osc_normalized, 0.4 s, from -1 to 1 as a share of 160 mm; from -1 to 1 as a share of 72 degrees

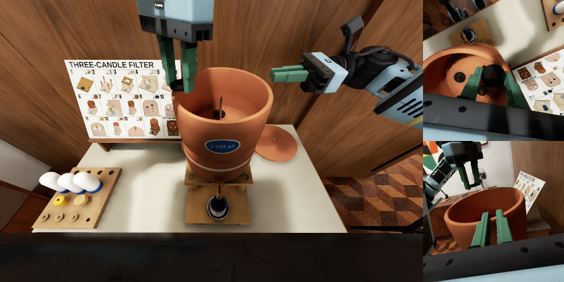R 515 -157 393, -2 100 -6, 100 2 0, 11. L 438 61 416, -11 7 -99, 61 79 -1, 39. Base. Head 0 51. Camera 177 0 556, 63 0 -78, 0 -100 0

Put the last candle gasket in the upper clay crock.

[0.000, 0.000, 0.000, 0.000, 0.000, 0.000, 0.79, 0.067, -0.205, -0.402, 0.003, 0.002, -0.089, 0.50, 0.000, 0.000, 0.000, 0.000, 0.000]
